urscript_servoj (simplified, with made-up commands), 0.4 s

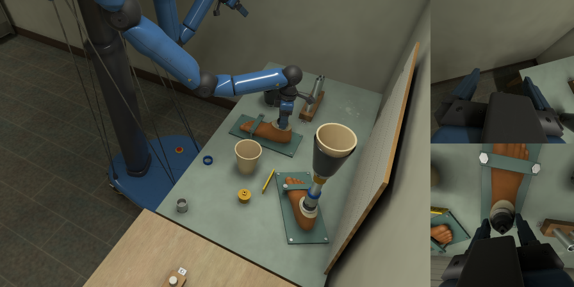R joints -12 34 66 0 -100 -167, 622 -97 120, 0 0 -100, 1 100 0, 56. L joints 45 -4 141 0 -93 0, 372 506 288, 50 50 -71, 71 -71 0, 94. Torso joints 637. Base. Camera 491 -1100 1044, -10 67 -74, 99 15 0
right: servoj([-0.2151, 0.6004, 1.1532, 0.0002, -1.7516, -2.9198])
right: rq_move(104)
left: servoj([0.7833, -0.0654, 2.4696, -0.0003, -1.6210, 0.0025])
left: rq_move(0)
set_torso([0.637])
set_base([0.000, 0.000, 0.0000])

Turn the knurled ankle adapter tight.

right: servoj([-0.2153, 0.5987, 1.1575, 0.0002, -1.7543, -2.9203])
right: rq_move(209)
set_base([0.000, 0.000, 0.0001])
